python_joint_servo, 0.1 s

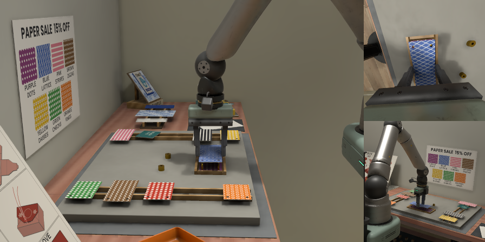R joints -25 36 -30 117 31 35 64, 491 6 54, -1 0 -100, 100 0 -1, 55. Torso joints 519. Base. Camera 490 1142 422, 6 -97 -24, -100 -6 -1
arm.servo_j([-0.436, 0.632, -0.517, 2.039, 0.536, 0.611, 1.123])
arm.gripper.move(0.055)
torso.move(0.519)
base.move(0.000, 0.000, 0.000)

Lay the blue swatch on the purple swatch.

arm.servo_j([-0.434, 0.635, -0.514, 2.039, 0.538, 0.608, 1.122])
